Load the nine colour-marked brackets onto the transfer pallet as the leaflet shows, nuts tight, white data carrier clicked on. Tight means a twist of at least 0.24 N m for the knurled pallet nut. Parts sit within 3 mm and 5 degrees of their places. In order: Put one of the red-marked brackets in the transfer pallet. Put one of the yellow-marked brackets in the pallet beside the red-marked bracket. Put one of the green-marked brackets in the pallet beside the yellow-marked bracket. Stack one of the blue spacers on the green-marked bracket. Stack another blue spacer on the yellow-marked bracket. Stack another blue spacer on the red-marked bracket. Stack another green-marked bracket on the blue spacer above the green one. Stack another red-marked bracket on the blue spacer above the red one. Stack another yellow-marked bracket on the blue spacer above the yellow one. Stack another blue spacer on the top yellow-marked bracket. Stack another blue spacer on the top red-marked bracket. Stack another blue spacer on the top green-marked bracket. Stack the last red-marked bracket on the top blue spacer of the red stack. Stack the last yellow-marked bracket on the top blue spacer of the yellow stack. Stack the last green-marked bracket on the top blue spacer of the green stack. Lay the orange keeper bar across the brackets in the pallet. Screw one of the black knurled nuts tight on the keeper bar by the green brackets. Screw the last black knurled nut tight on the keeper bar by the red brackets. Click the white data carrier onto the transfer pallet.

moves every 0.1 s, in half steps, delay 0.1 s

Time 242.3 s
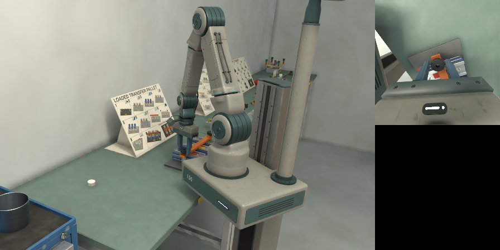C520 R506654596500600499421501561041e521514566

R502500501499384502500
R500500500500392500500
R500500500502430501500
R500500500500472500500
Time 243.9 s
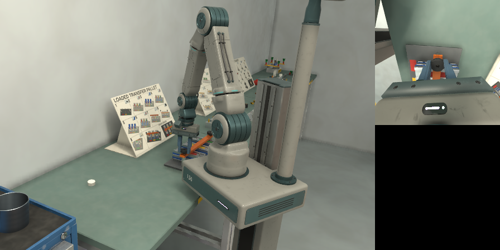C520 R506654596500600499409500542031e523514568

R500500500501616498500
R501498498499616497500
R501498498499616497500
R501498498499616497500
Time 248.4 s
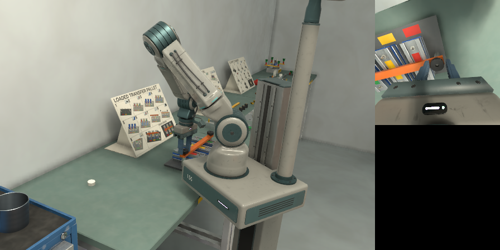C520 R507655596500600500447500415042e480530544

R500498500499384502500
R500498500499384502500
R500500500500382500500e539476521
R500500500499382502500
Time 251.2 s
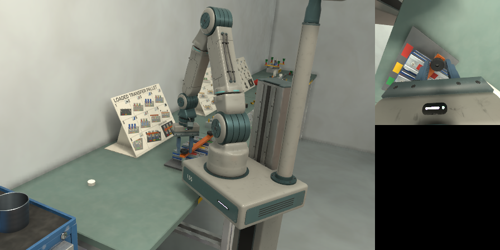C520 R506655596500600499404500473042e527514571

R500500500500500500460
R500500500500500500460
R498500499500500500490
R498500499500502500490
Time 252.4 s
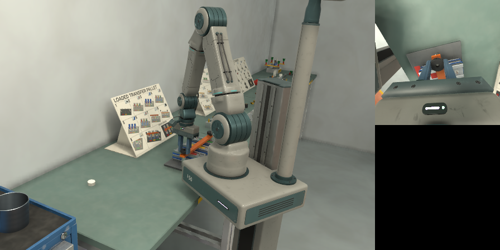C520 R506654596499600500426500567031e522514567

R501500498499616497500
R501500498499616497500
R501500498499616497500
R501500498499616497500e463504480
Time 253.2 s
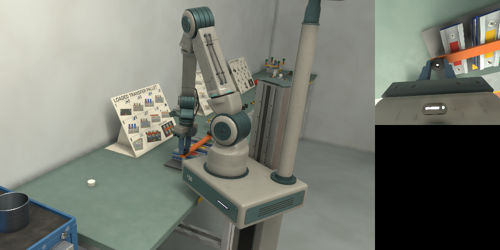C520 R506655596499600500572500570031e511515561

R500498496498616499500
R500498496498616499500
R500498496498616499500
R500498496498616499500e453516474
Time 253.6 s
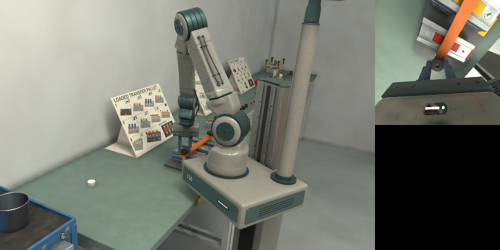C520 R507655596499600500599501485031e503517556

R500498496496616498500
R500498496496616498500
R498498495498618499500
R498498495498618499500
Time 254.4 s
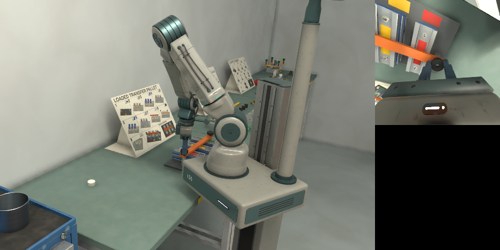C520 R507655596500600500488500401031e487525548

R496498498498616499500
R496498498498616499500
R498498499498612499500
R498498499498598499500e467532480
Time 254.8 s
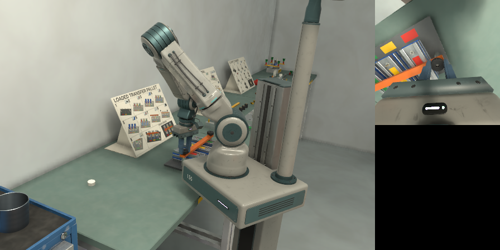C520 R507655596500600500415500448031e477533542

R498498499498582499500
R498498499498562499500
R498498499498544499500
R498498499500526500500
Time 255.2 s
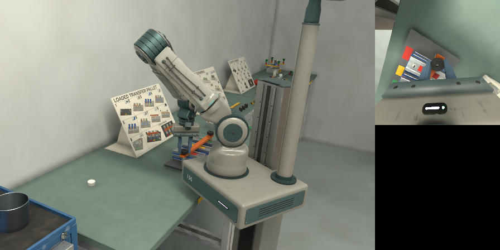C520 R507655596500600500401500486031e473537540

R498498499500516500500
R500500500500498500500
hold
hold
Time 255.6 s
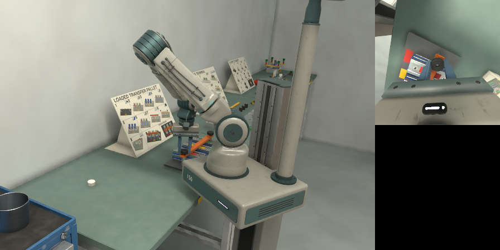C520 R507655596500600500400500493031e472537540

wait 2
R500500500500504500500
R500500500500510500500
R500500500500516500500
R500500500500518500500
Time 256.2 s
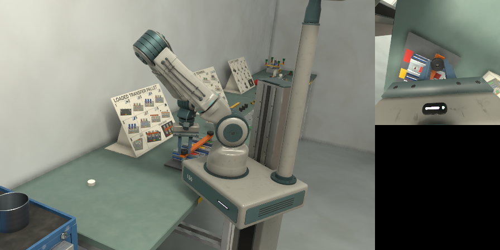C520 R507655596500600500400500494031e473537540

R500500500500514500500
hold
hold
R500500500500506500512
hold
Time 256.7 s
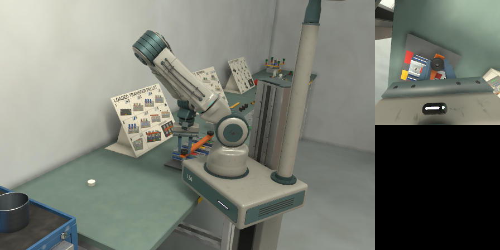C520 R507655596500600500400500499031e472538540

hold
hold
R501496498
R499476497
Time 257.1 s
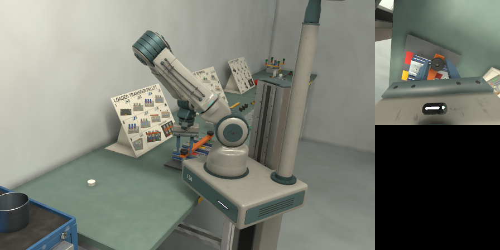C520 R507655596500600500400500501043e472538540

R493456495
R472446484500492500500
R448450474500482500500
R425470462500470500500
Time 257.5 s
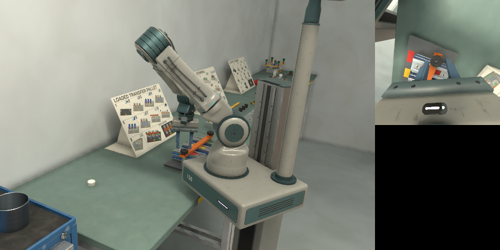C520 R505648595500600500400500500043e475534533

R415492456500462500503
R412510452498460499500
R409518453500460500500
R410522451500460500500
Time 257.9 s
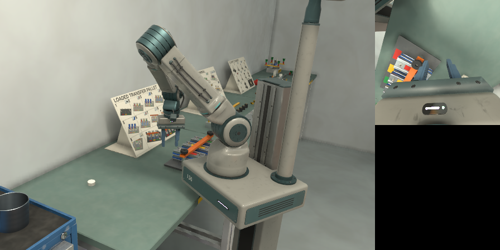C520 R488644586500600500403500476046e478532517

R410522451499458502500
R411522454499458502500e495520461
R411522454499460502500
R411522454500460500500
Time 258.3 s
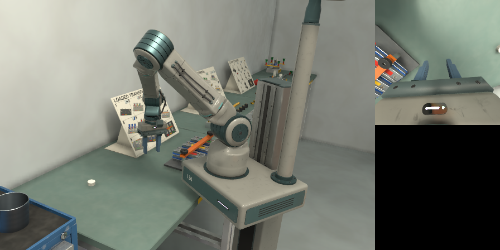C520 R470649577500600500414500449046e477536508

R412522452500460500500
R411522454500460500500
R410522451499460502500
R411522454499460502500
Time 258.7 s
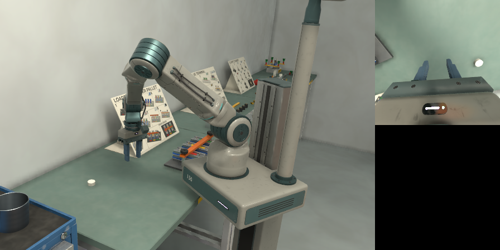C520 R452654567501600500432501427046e475541502

R411522454499460502500
R411522454499460502500
R412524452499460502500
R418526457500462500500
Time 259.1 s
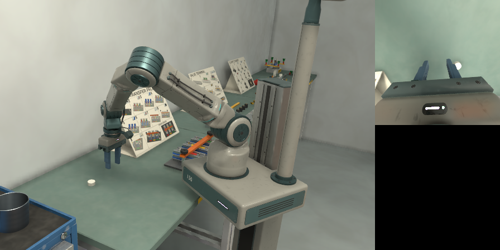C520 R431659557500600500458500409046e471549498

R425528462500466500500e476542490
R444528472499476502500
R466526482499486502500
R485516494
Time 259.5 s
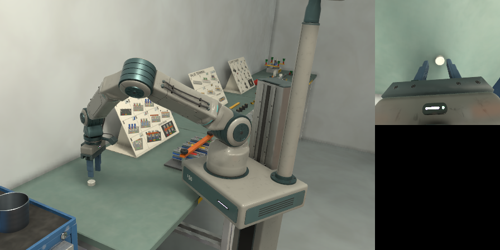C520 R418664550501600500477500403046e467555497

hold
hold
hold
R499514502
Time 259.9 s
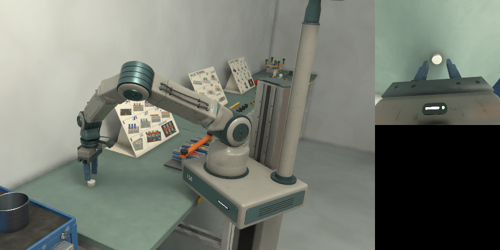C520 R417666549500600500479500402046e466557497

R498530504
R499538502
R499534502
R502522501
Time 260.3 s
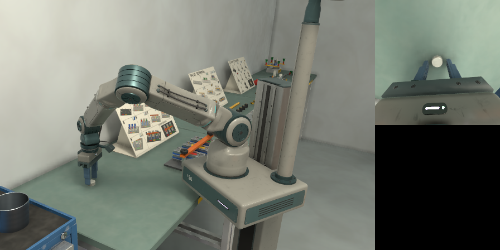C520 R416671549500600500479500402046e465559498

R502512501500500500460
R500504500500500500460
R500502500502500501469
hold
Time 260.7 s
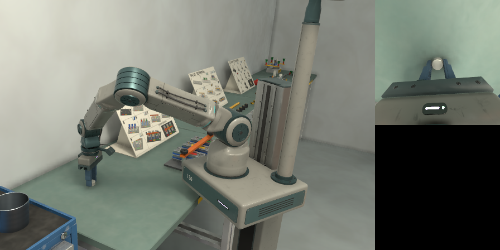C520 R416674550500600500479500402028e464561498

R502498501
R509482504500496500500
R521462513500490500500
R547446528500474500500
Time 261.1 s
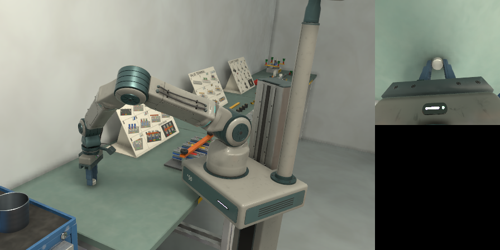C520 R418670550500600501482500402028e465558498

R573442544498458499500
R592446556498448499500e535422541
R598454561498444499500
R604460561501442498500
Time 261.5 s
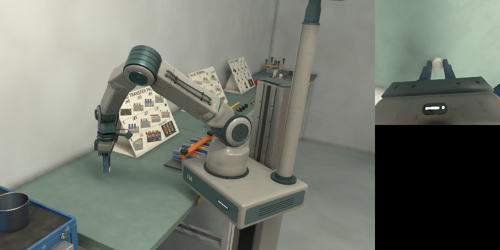C520 R432661559499600500510500401028e470546504

R604462561501442498500
R606462562501442498500
R604462563500442500500
R604462563500442500500
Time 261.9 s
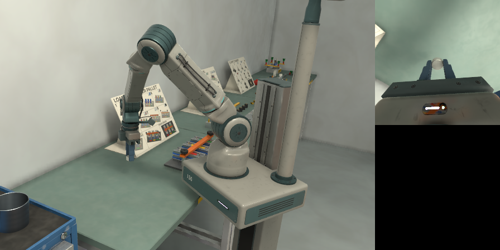C520 R456652573499600500553500415028e482528519

R604462563501442498500
R604464563501442498500
R604464563499442497500
R604462563498442499500
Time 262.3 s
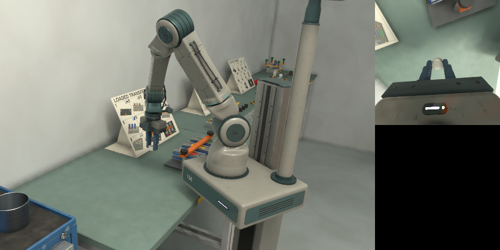C520 R475645584499600500579500439028e492520530

R604462563500442500500
R604464563500442500500
R606468564501442498500
R605468566501442498500
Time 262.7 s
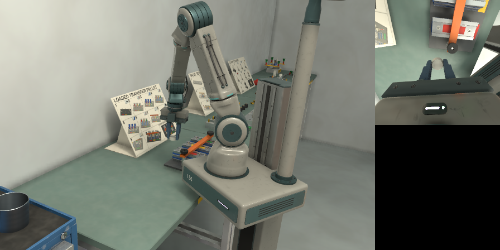C520 R496638597499600499597501476028e507512541

R604470567501442498500
R603472569501442498500
R603476569500442500500
R602480571500442500500
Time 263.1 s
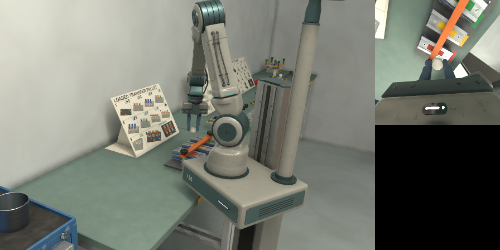C520 R520631612500600500598501521028e521509551

R604486574501442498500
R601494575501442498500
R598502576500442500500
R591516573500444500500
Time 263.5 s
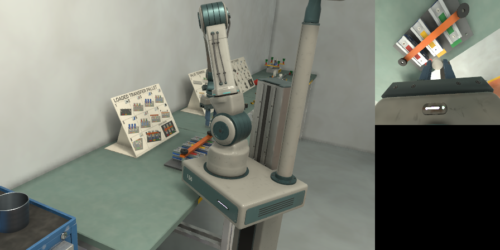C520 R538630624500600499584500554028e523511560

R578532572502446501500
R557556565502448501500
R543576559503450499500
R531594556503448499500
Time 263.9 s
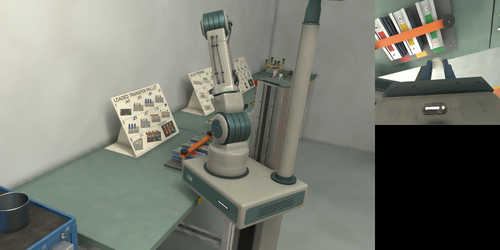C520 R553638638500600499558501581028e527517577

R526604552502446501500
R520602541500452500500
R514592530500464500500
R505568515503480499500
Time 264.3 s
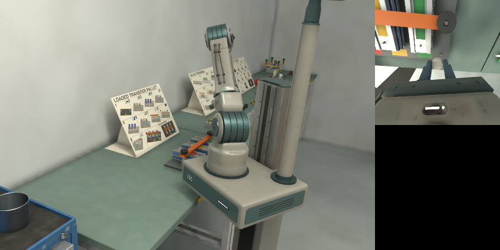C520 R559660648500600499526501597028e534533599

R501548507503492499500
R499524502
hold
hold
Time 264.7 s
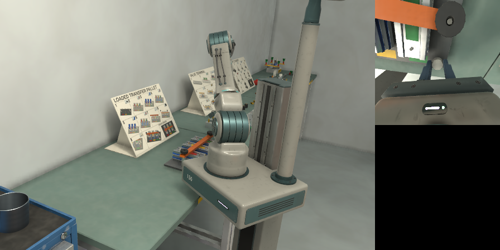C520 R559667649501600500522500598028e536537603

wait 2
R500502500
R499504502
R499508502e493508506
R499510502
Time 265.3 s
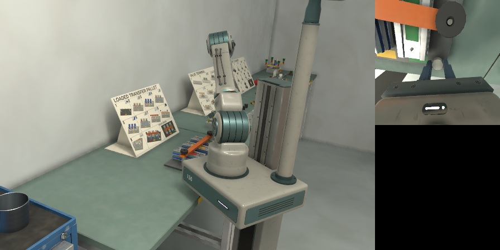C520 R559667649501600500522500598028e535537603

R500512500
R500510500
R500510500
R499512497
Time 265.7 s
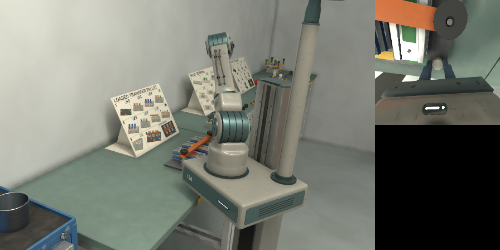C520 R559669650501600500522500598028e535538604

R499514497
R499518497
R499518497
hold
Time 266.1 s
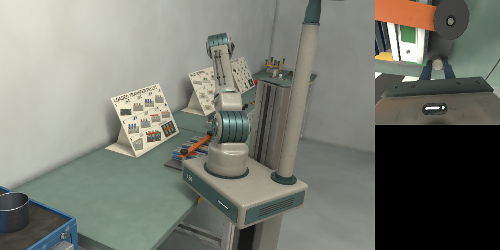C520 R559670650501600501522499597028e535539605

hold
R499504497
R499500497
hold
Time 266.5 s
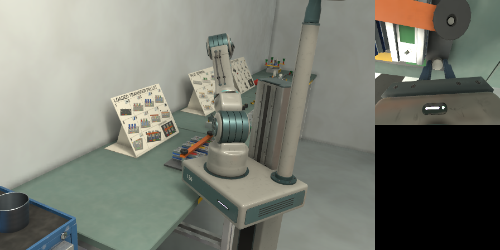C520 R559671650501600500522499597028e535539605

R499498497
hold
hold
R500500500500500500500
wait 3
R500500500500500500511
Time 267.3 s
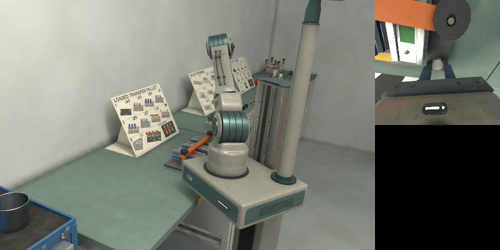C520 R559671650501600500522500597028e535539605

hold
hold
hold
R500492500
R498476499
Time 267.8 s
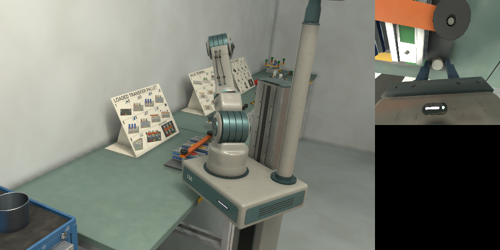C520 R559671650501600500522500597039e535539605

R498452499
R498428504
R502412510500498500514
R502404516
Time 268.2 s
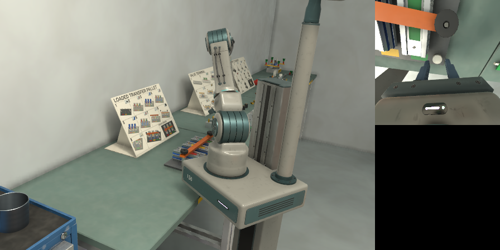C520 R558660650501600501522499598040e534534600

R503404523498500499522
R504404528
R503408529499500502505
R502418527
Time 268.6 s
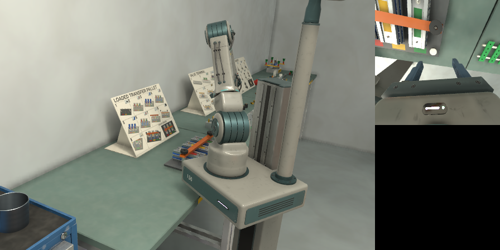C520 R559638656500600500522500598080e533525591

R503434523
R501452518
R500470511
R500486504
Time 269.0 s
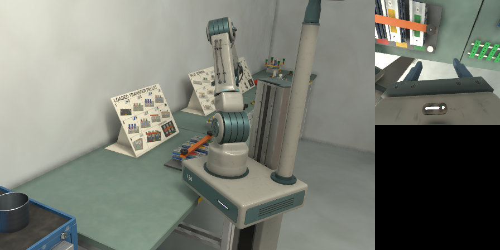C520 R560627659500600500522500598080e534523588

hold
R500500500
R500500500
hold
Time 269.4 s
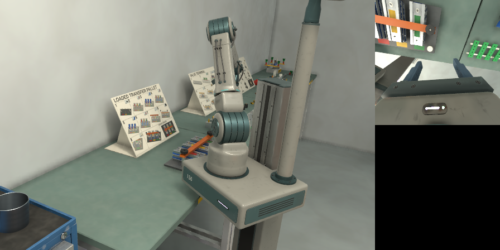C520 R560627660500600500522500598080e534523588

hold
hold
hold
hold
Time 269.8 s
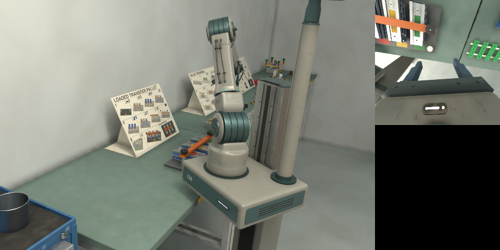C520 R560627660500600500522500598080e534523588

done
